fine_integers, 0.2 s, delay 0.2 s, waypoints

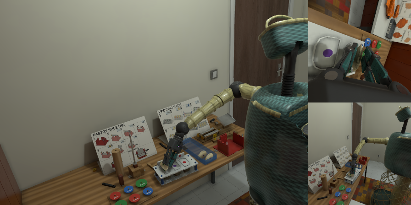R 554 323 132, -19 67 -72, 6 74 67, 22. Base. Camera -507 886 1046, 83 -41 -39, -48 -87 -11
55439,32348,13159,208,-27401,-10686,2227,0,0,0

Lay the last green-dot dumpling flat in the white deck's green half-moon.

55451,32385,11521,193,-27411,-10709,2088,10,3,0
